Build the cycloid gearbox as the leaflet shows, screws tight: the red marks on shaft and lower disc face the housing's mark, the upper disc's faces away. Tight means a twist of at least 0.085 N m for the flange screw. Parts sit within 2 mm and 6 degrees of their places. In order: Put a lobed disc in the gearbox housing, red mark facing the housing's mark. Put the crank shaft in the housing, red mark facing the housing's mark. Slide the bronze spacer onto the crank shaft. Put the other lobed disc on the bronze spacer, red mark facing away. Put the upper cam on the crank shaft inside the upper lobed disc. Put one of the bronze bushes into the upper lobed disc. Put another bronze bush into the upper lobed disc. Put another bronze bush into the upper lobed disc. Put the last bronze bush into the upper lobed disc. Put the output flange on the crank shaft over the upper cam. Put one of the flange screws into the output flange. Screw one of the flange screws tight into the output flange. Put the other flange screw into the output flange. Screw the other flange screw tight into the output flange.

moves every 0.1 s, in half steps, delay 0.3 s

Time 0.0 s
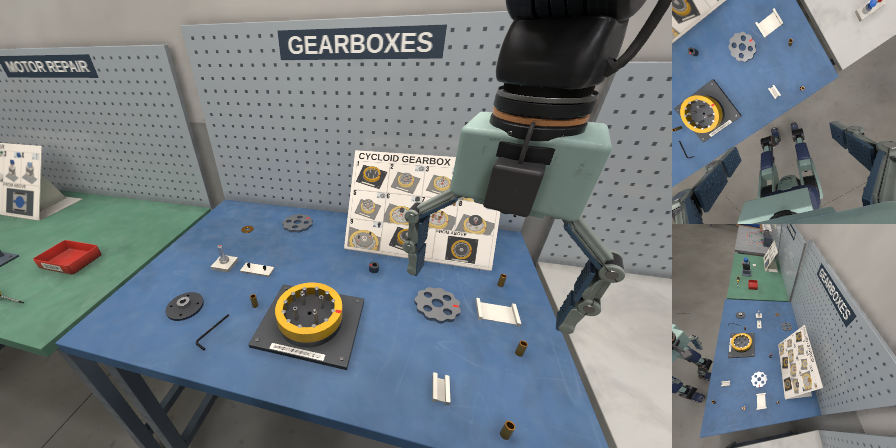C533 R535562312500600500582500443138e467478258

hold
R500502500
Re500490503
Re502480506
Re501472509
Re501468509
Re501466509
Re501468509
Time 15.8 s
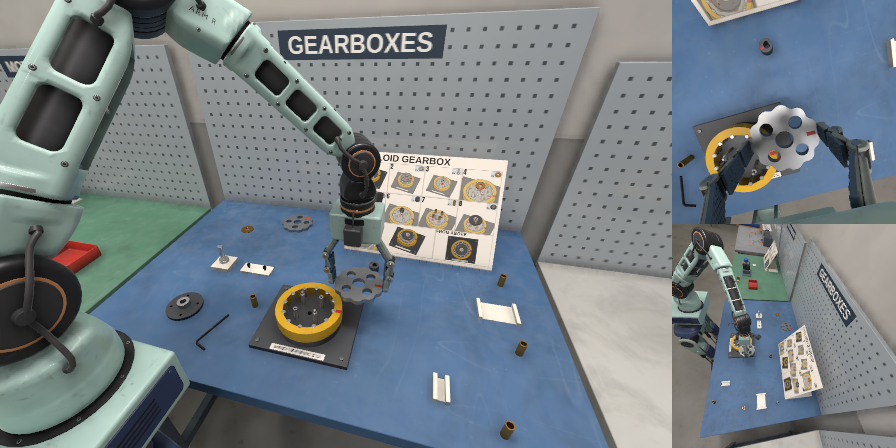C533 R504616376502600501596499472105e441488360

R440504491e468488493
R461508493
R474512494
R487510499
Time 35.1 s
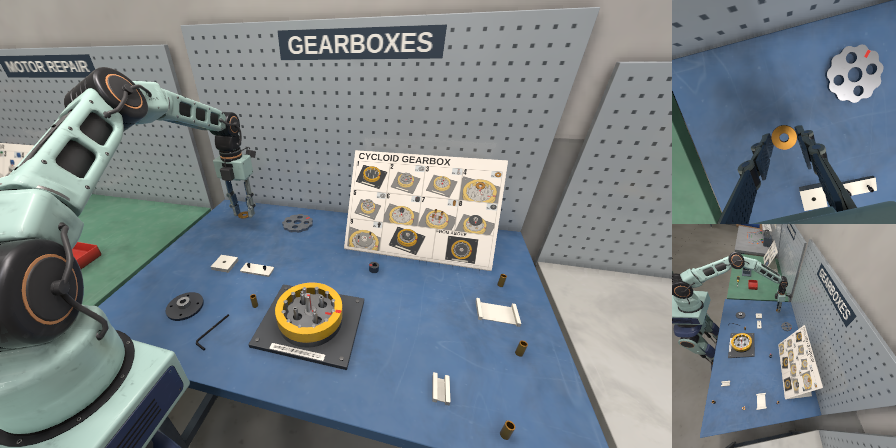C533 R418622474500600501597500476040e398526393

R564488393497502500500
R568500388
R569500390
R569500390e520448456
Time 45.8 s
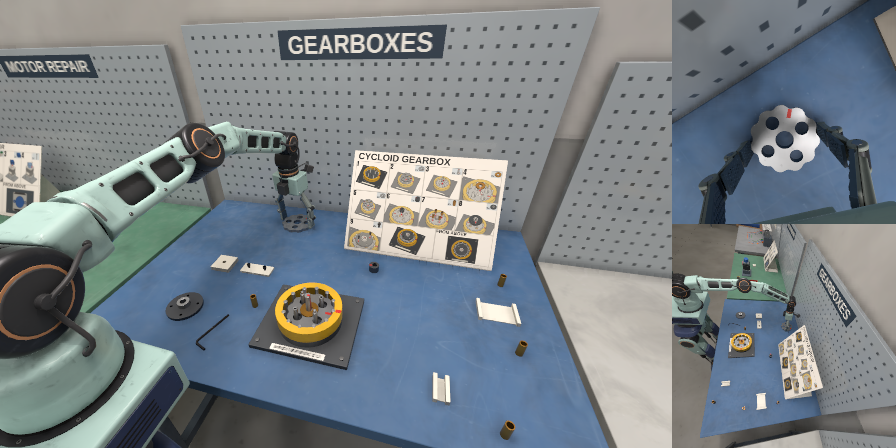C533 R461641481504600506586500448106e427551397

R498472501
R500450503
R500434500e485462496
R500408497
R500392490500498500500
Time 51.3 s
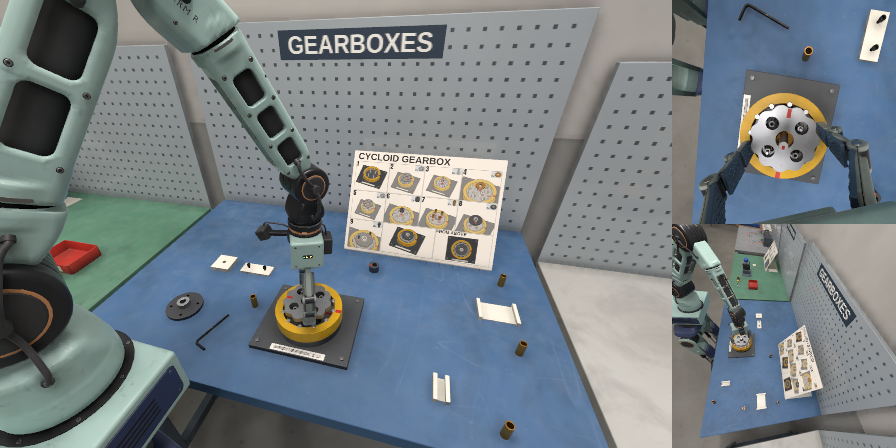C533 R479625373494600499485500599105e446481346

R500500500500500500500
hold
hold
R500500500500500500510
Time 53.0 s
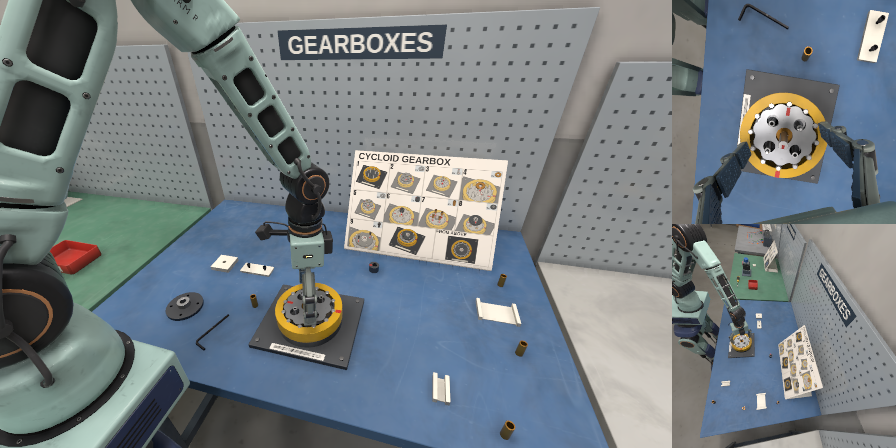C533 R479624373494600499485500599113e445480345

R531472534498526501460
R533488536498552501460
R541498544497566500460
R549500556496570498460
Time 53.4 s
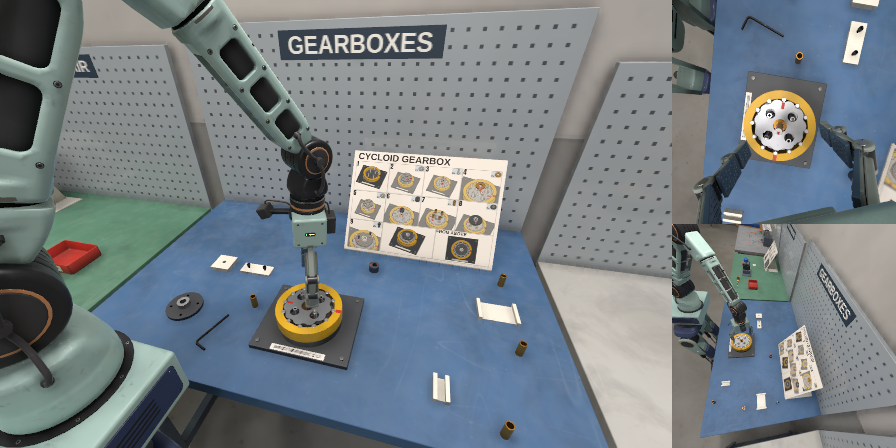C533 R481613376494600500486500599112e441477341

R556502561498568497468
R560502563499570498500e511540554
R561502565499570498500
R559502566498568497500
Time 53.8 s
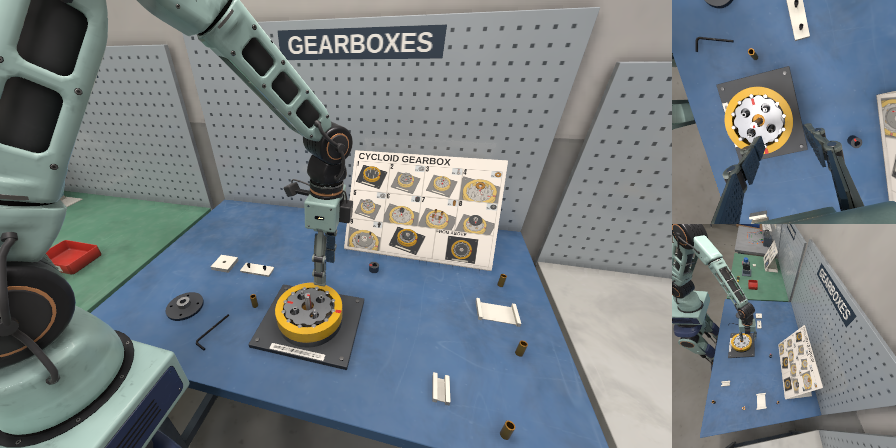C533 R489612384494600500524501597069e443481348

R561500565498570494500
R558502562498570494500
R551504555499570496500
R546510548499566496500
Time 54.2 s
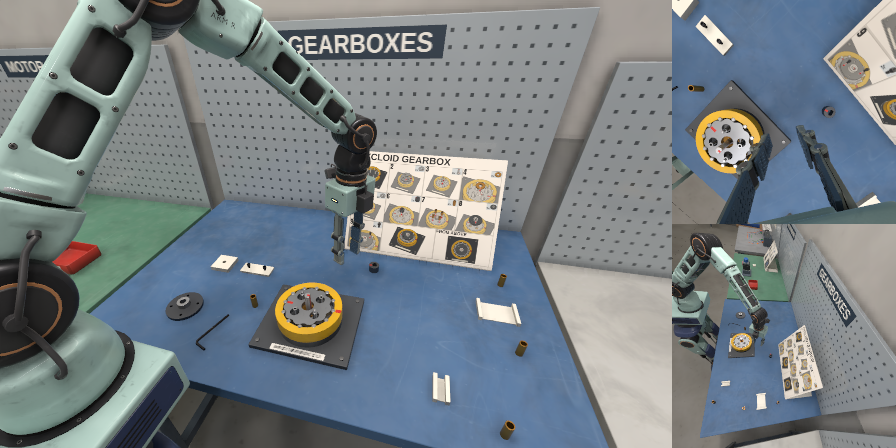C533 R504612399495600501574503567044e446491360

R542520542499552496500
R536534541500536497500
R524552527500518497500
R514564512
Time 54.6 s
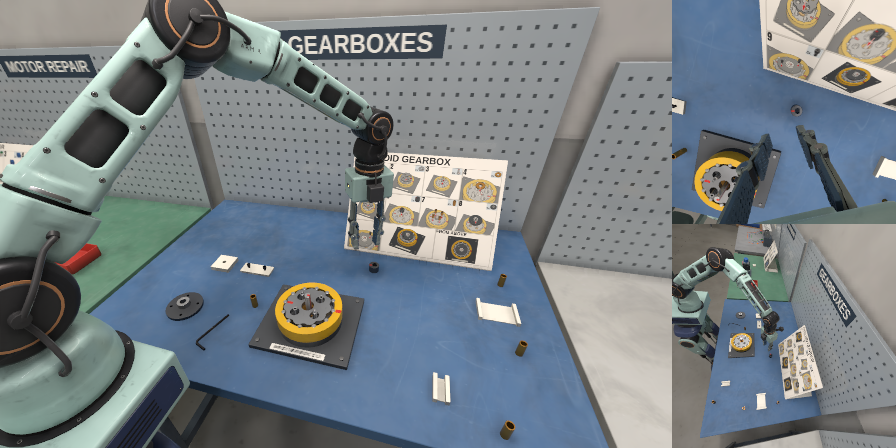C533 R515613411499600500598501521044e449503370

R504554502
R500538500
R500524500
R500516500
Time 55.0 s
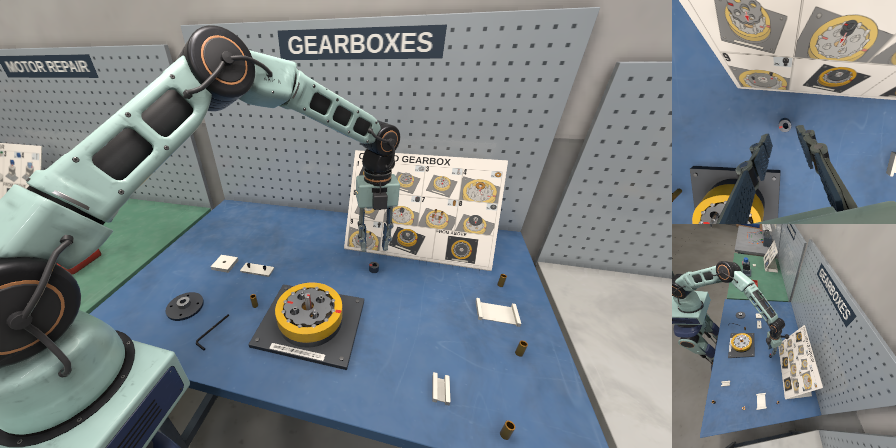C533 R521623417500600500600500504044e454514375

R500510500
R499506498
R500504500
hold
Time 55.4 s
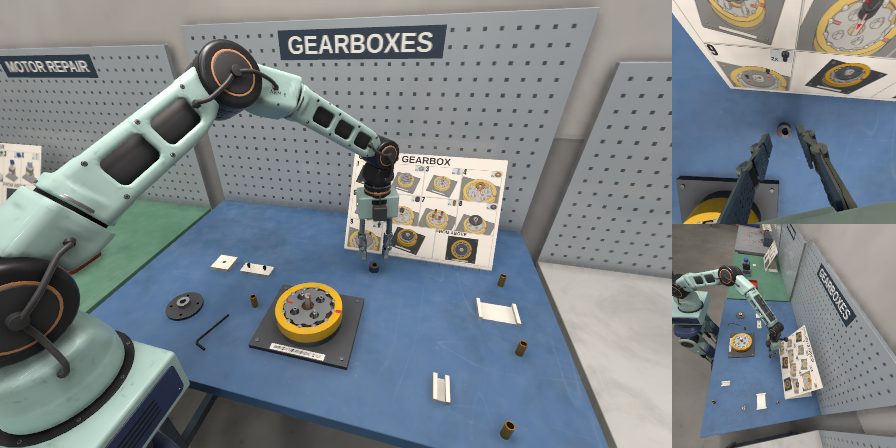C533 R521629417501600500600499505044e455517376

hold
hold
R500512500
R500524500e501516509
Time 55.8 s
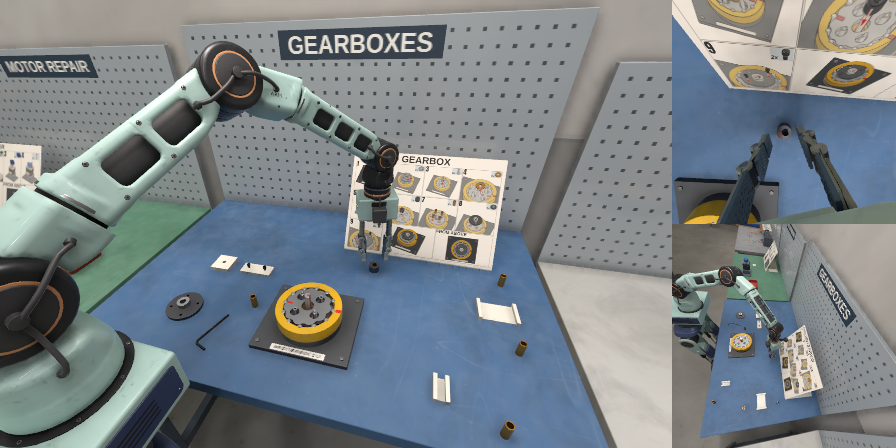C533 R521630417501600500600499505044e455518376

R500528500e501518509
R500524500e502514506
R500518497
R502512499
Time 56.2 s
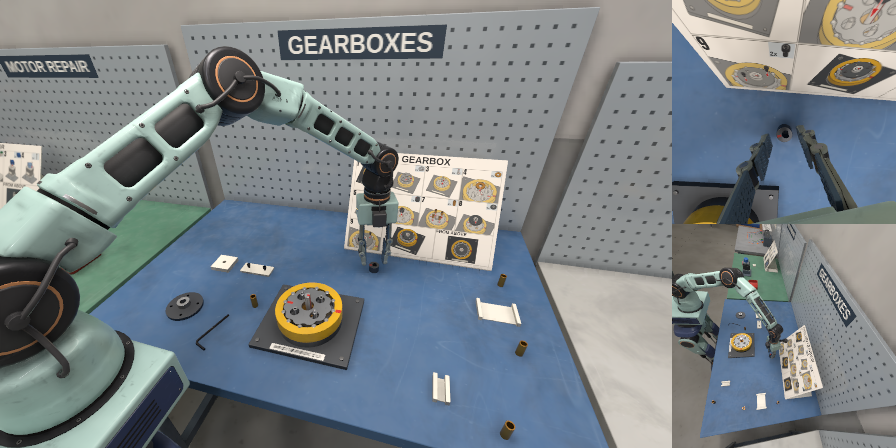C533 R521634417500600500600500505044e456519377

R500506500
hold
R500500500500500500473
hold
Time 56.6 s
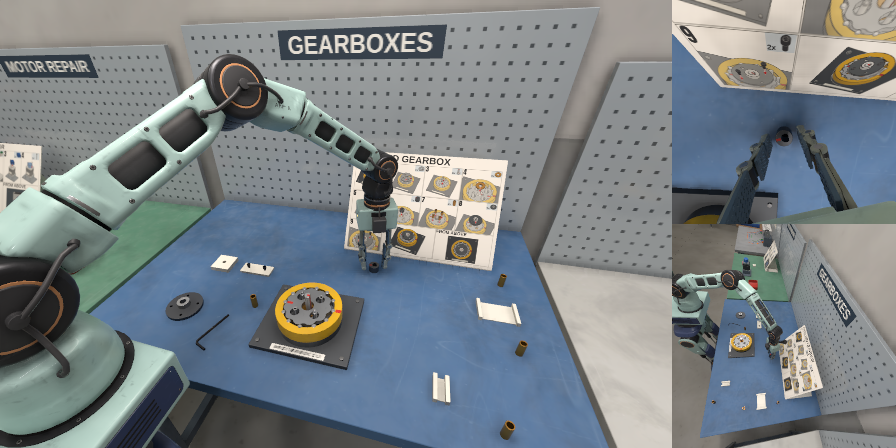C533 R521637417501600500600499505044e456522378

hold
hold
hold
hold
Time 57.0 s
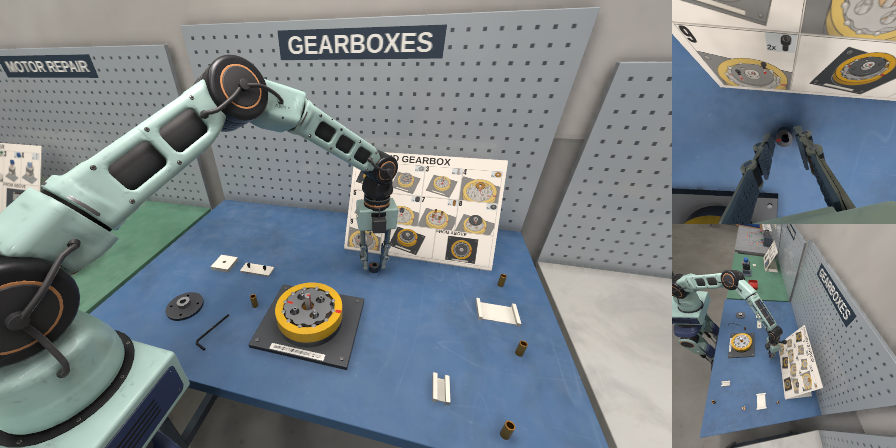C533 R521637417501600500600499505029e456522378

hold
hold
R500486500
R500470500
R500452500
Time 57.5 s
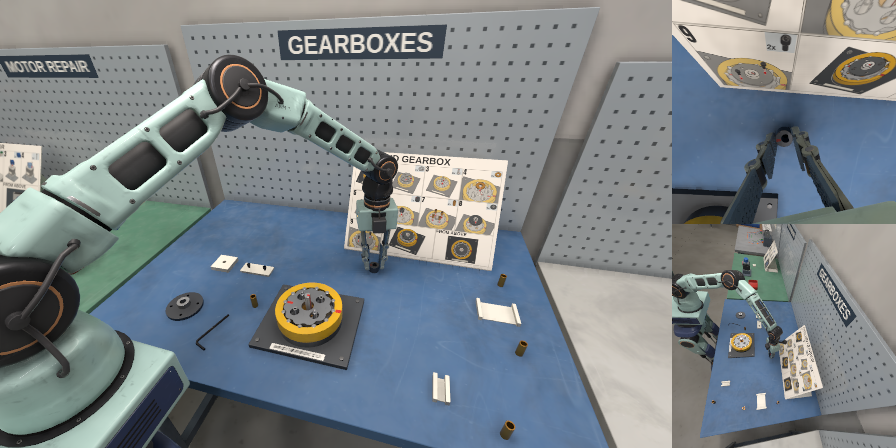C533 R521637417501600500600499505027e456522378

R498440501
R496416498
R489398488
R466408463500508500500
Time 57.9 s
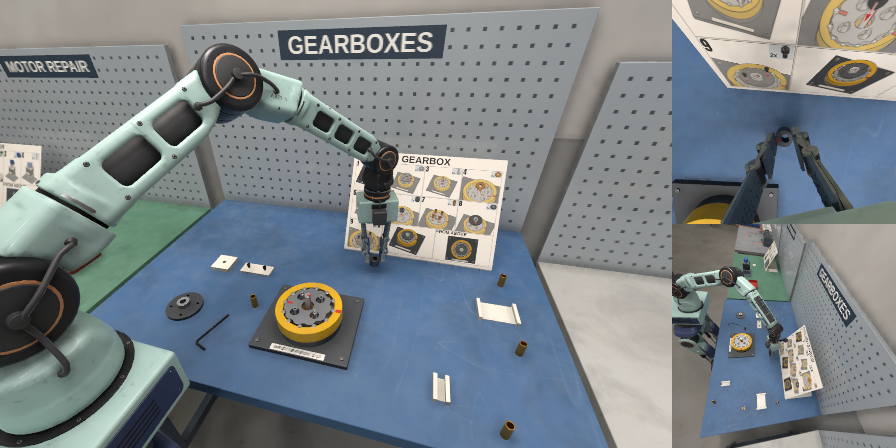C533 R521630417501600501600499505027e455518377

R439436435498514501500e440412467
R422468418498518501500e435418463
R415490411498518501500e440426457
R414500406498518501500e444434452
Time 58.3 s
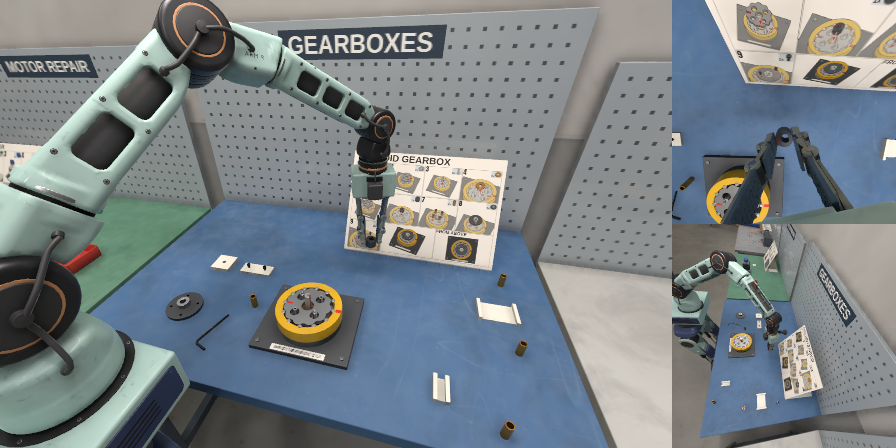C533 R516611412501600501600499501027e449504372

R413498405498520501500e447440449
R416498410497520502500e451450449
R423500420497518502500e460458450
R439504435497514502500e471470459
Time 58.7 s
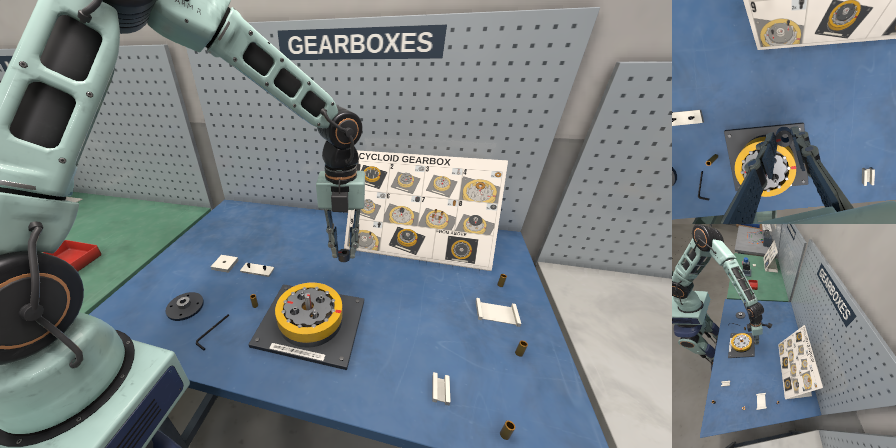C533 R497608393501600502599499487027e435487362

R455506451498510501500e480480472
R470512468498506501500
R481516479
R490516490
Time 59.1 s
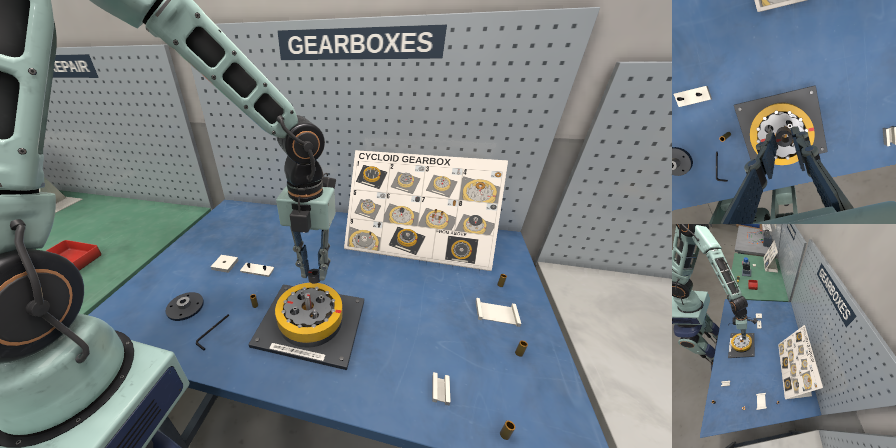C533 R482609377501600501597499475027e426477351

R497514495
R500510500
R501506502
R501502502
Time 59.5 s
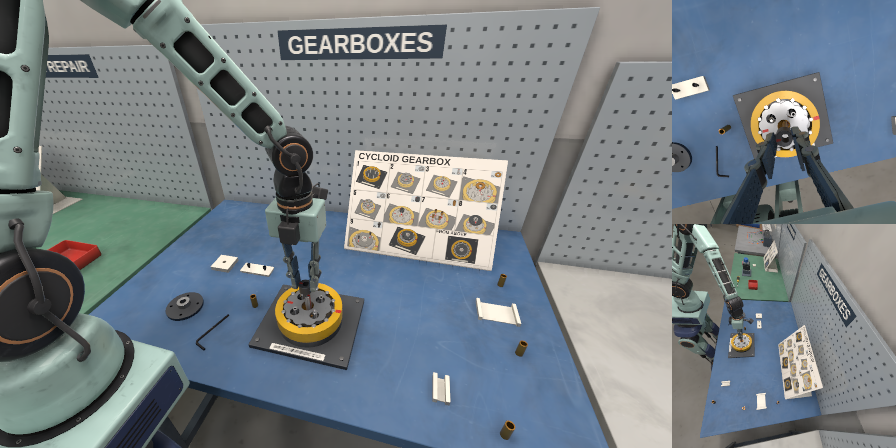C533 R478612373501600501596500474027e425476349

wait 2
R500502500
R500506500
R500510500
R500510500
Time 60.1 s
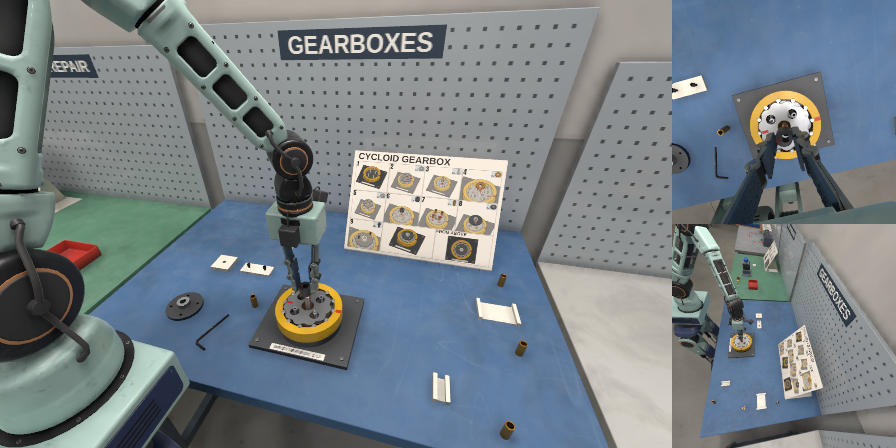C533 R478613373500600501596500474027e425477350

R500510500
R500510500
R500510500
R500510500
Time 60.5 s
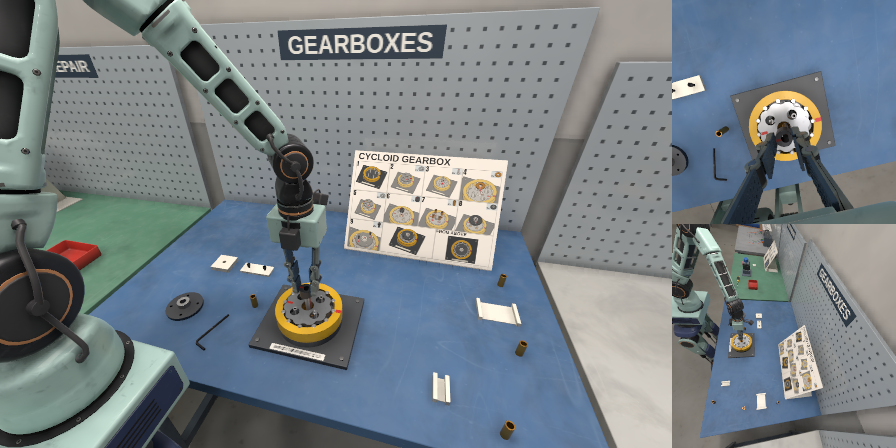C533 R478615373501600501596500474027e426477351

R500510500
R500510500
R500510500
R500510500
